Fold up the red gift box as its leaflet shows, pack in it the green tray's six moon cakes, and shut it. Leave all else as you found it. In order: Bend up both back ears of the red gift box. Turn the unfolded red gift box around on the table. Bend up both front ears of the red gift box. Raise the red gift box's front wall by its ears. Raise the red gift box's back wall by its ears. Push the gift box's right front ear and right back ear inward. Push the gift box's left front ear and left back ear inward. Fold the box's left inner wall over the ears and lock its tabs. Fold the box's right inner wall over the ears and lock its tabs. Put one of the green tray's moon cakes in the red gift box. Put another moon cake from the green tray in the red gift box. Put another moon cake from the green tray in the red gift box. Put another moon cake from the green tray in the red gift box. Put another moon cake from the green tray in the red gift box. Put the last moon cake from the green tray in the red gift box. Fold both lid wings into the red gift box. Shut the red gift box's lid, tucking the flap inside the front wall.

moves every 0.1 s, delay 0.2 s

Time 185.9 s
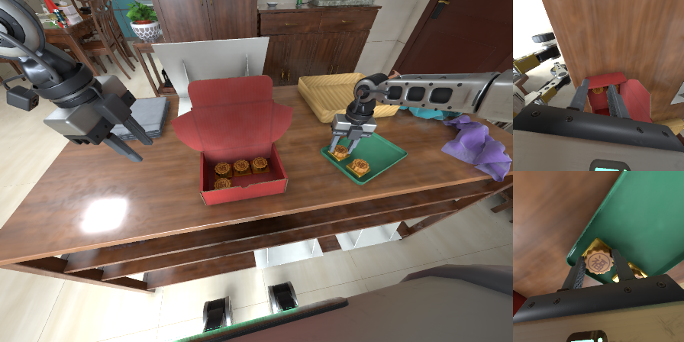C551 R573604359501600500599499484048e604527298 L440563316515598512517486598034e381526261 E488550

R497473499
R496480500
R498491500
hold
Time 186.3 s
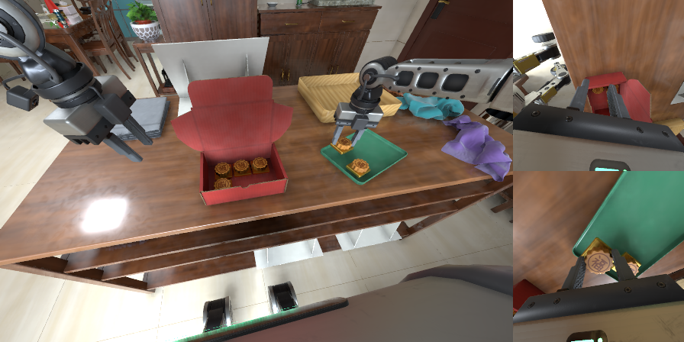C551 R572594359500600500599500484048e606524297 L440563316515598512517486598034e381526261 E488550

hold
R483480489
R465463477500501501500e502484496
R453467469500508500500e497482500
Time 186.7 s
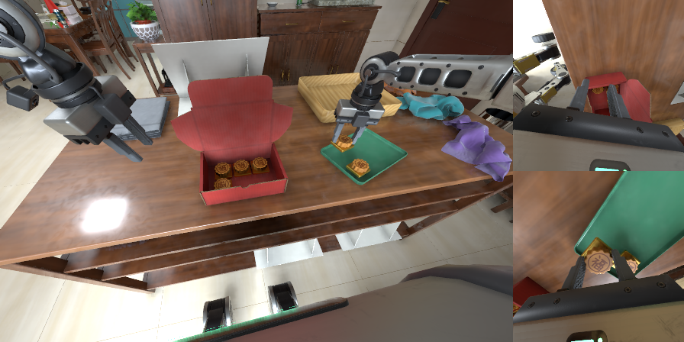C551 R571592358501600500599499484048e606523297 L440563316515598512517486598034e381526261 E488550

R448483465499515500500
R445493464499517500500
R443496466500517501500
R440498472500512501500
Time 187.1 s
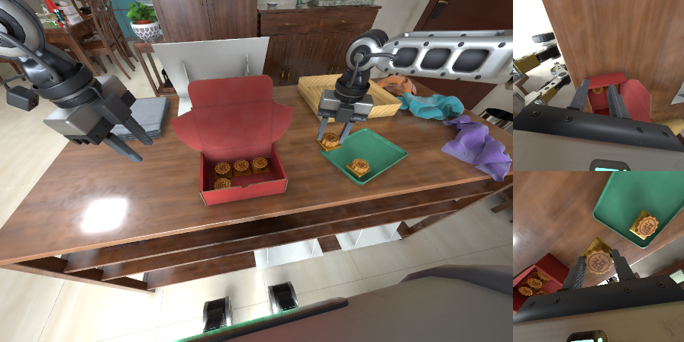C551 R550581345501600500595500470048e605517297 L440563316515598512517486598034e381526261 E488550

R437501478500506500500e460491526
R435502484e452491527
R434501486500501501500e448493524
R434503487
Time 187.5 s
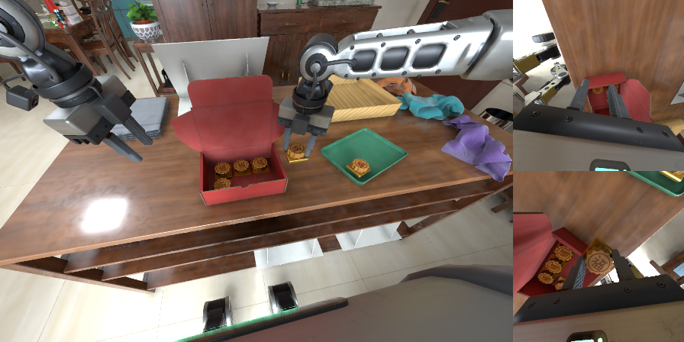C551 R524580333501600501590499456048e592514306 L440563316515598512517486598034e381526261 E488550

R438509487
R452527487
R469545488
R486543493
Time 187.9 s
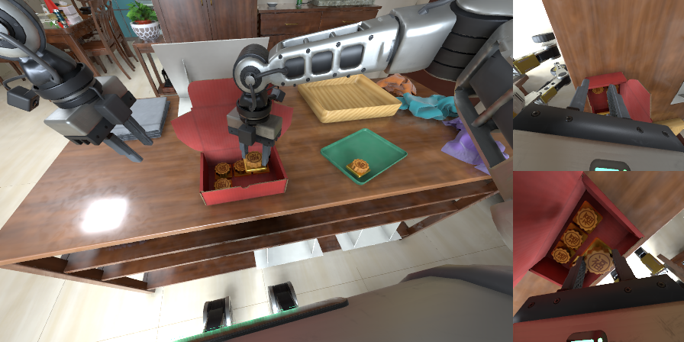C551 R496584328500600500590500455048e568513315 L440563316515598512517486598034e381526261 E488550

R496531498
R500522501
R501517501
R501512500
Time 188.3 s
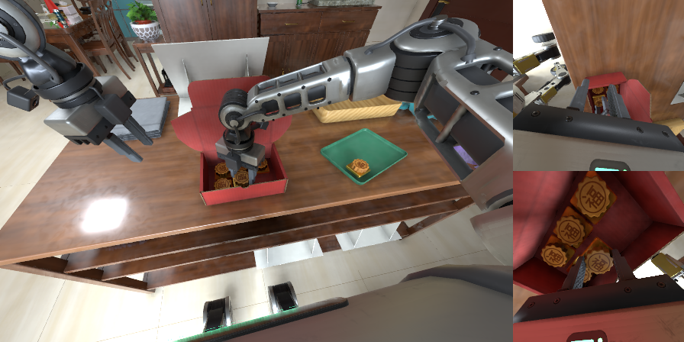C551 R490600325500600500590500455048e558522318 L440563316515598512517486598034e381526261 E488550

R501508500
hold
R500501500500500500510
R500501500500500500507
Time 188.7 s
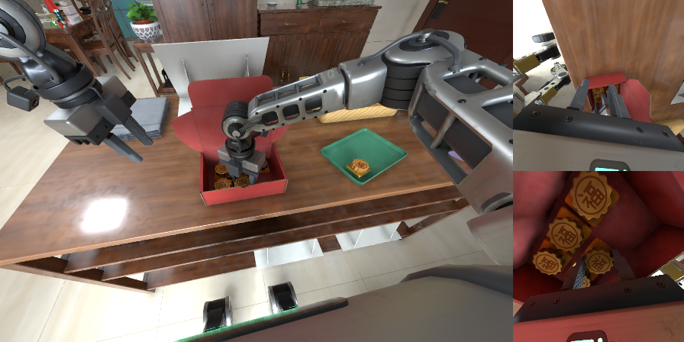C551 R490605325500600500590500455048e558525318 L440563316515598512517486598034e381526261 E488550

hold
hold
R500496500e498495500
R502473502e505481498
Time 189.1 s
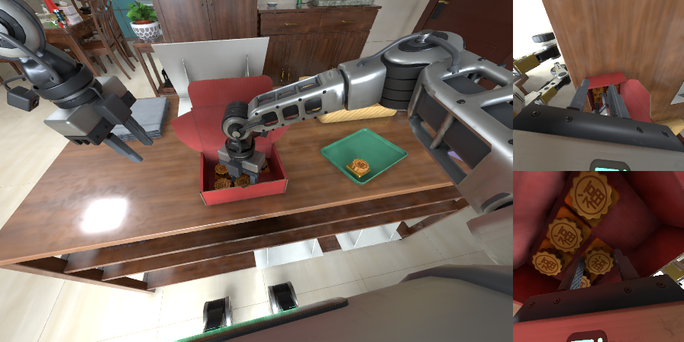C551 R490605325500600500590500455055e558525318 L440563316515598512517486598034e381526261 E488550

R506450504500500500503
R520446508
R535456512
R550476513
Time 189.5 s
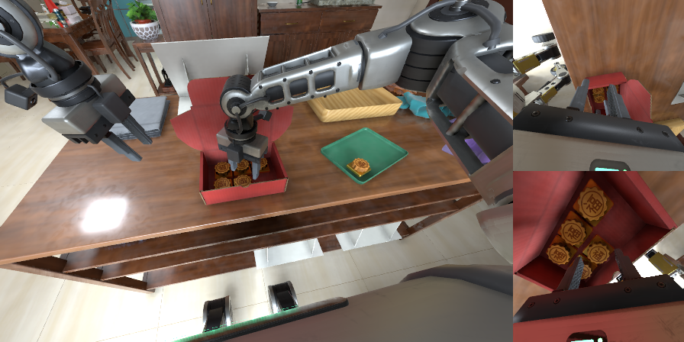C551 R493590326500600501590501456058e560517317 L440562316515598512517486598034e381526261 E488550

R559492513
R564499512e552501480
R564499512
R563499511500498499500
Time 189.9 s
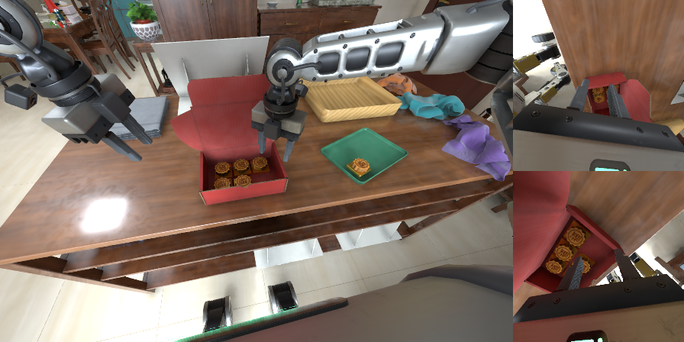C551 R515581332500600500590501455058e580513311 L440562316516598512517486598034e381526261 E488550

R563501510499496499503
R564503510500493499500
R564506509500489499504
R563507508500486500500e529508468
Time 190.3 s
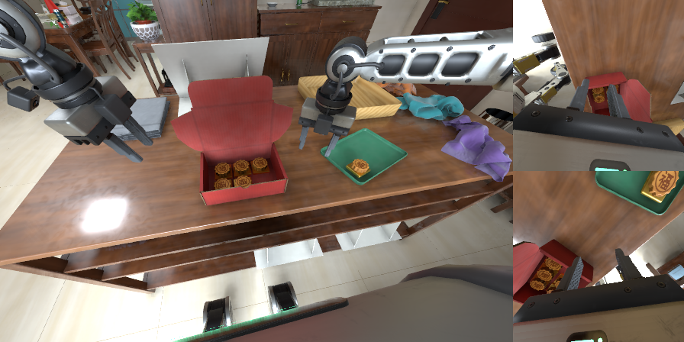C551 R543582336500600500591500459061e601516299 L440563316516598512517486598034e381526261 E488550

R563507507500485500500
R561506507500486499500
R556506507500487499500
R536503505500492499500
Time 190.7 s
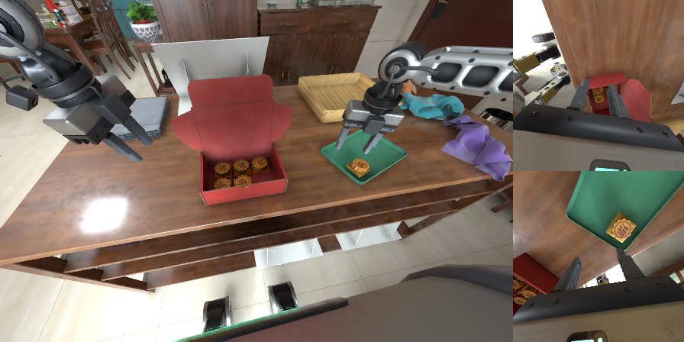C551 R571584340499600500598501479064e615520285 L440563316516598512517486598034e381526261 E488550

R515501502500497499503
hold
hold
hold
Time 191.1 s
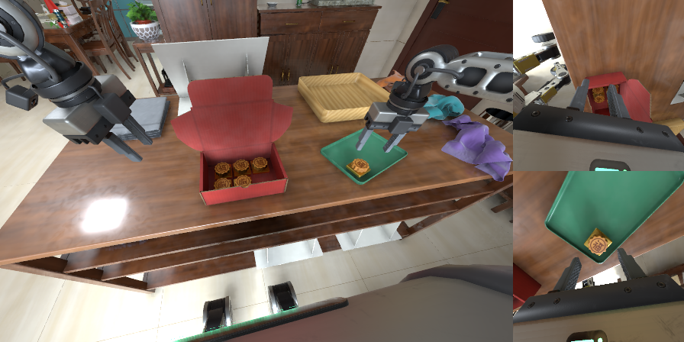C551 R584585341500600500599500489067e619523278 L440562316515598512517486598034e381526261 E488550

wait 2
R499516500500499500500
R499533500500499500497
R499539500500499500500
R499535500
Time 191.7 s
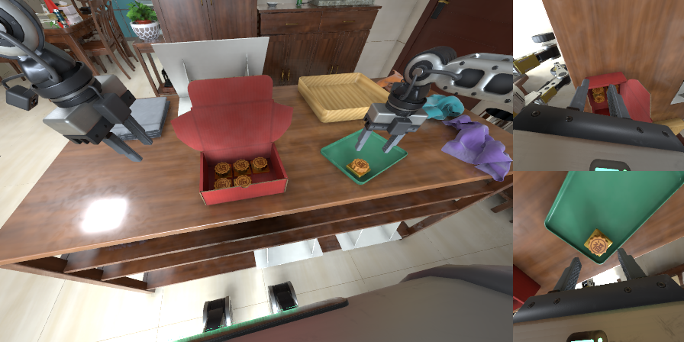C551 R584588341500600500599500489067e619523279 L440562316515598512517486598034e381526261 E488550

R500525500
R500514500
R500505500
R500501500500500500497
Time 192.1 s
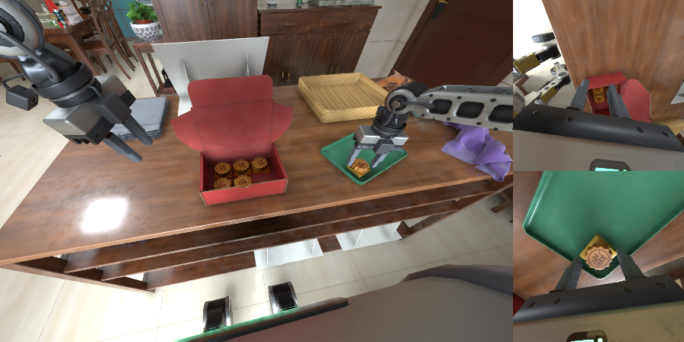C551 R584603341501600500600499490064e618526281 L440562316515598512517486598034e381526261 E488550

R500500500500500500497
R500500500500500500494
hold
R500500500500500500494
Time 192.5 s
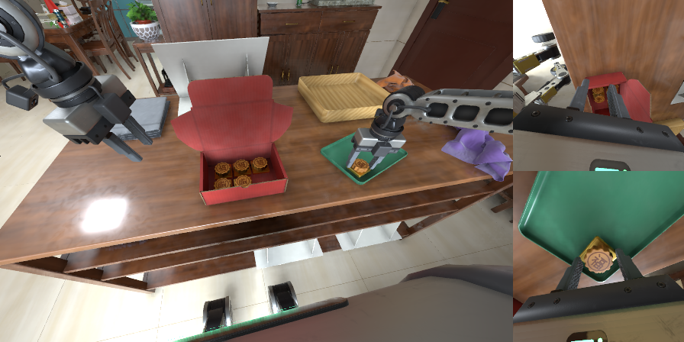C551 R584604341500600500600500490061e617527282 L440562316515598512517486598034e381526261 E488550

hold
R500500500500500500494
hold
hold
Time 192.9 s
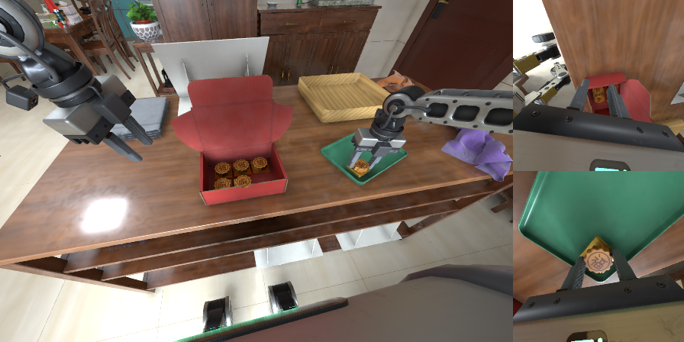C551 R584604341500600500600500490049e617527282 L440563316515598512517486598034e381526261 E488550

hold
R500498500500500500494
R499488500e501494497
R497478500
R496474499
R497476499
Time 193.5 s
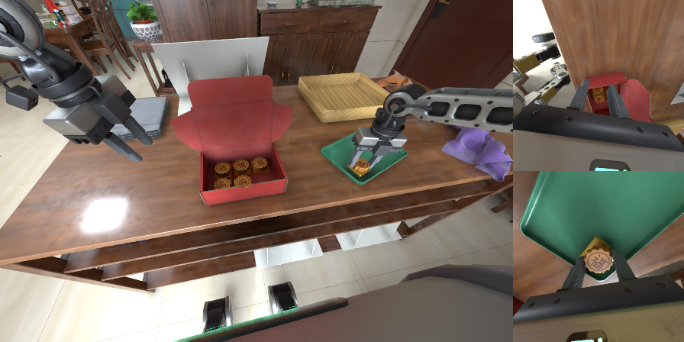C551 R584602341500600500600500490048e618526281 L440563316515598512517486598034e381526261 E488550

R498485499
R499495500
hold
hold
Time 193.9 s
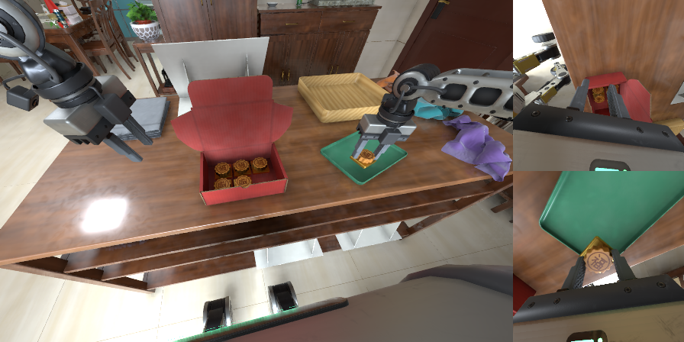C551 R582593341500600500600500490048e618524280 L440563316515598512517486598034e381526261 E488550

R482482498
R462467495500501500500
R450469494500506500500
R446481493500512500500e482486524
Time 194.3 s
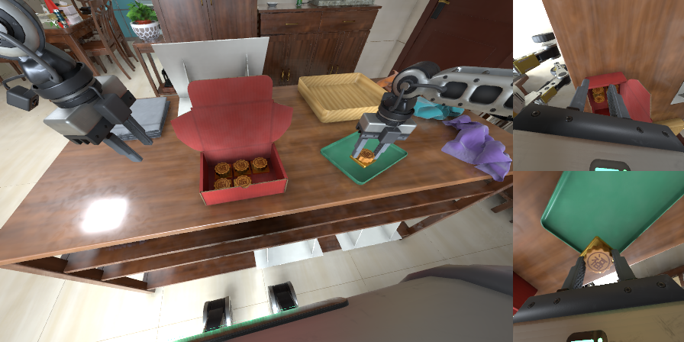C551 R579590341500600500599500490048e618523281 L440563316515598512517486598034e381526261 E488550

R443490493500515501500e476485528
R441496493500517501500e473487529
R441499492500517501500e468490530
R441499491500514501500
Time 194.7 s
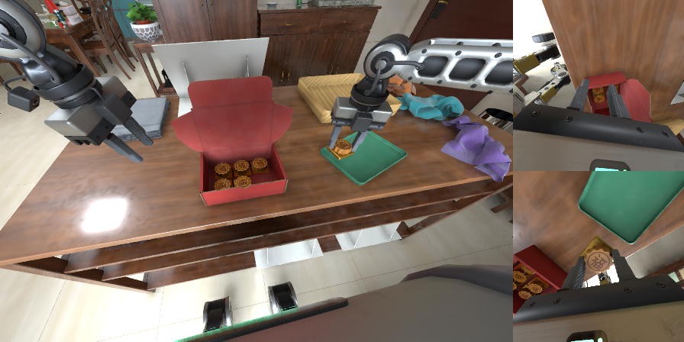C551 R556581338501600500597500475048e610518291 L440563316515598512517486598034e381526261 E488550

R441500491500509501500
R441501490
R442505489
R446511489e453499521
